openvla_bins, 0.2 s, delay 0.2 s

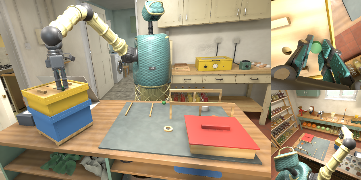R -369 -27 752, 5 94 33, 42 28 -86, 24. Base. Camera 497, -7 -94 -34

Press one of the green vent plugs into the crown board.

128 129 128 128 129 129 34 128 128 128
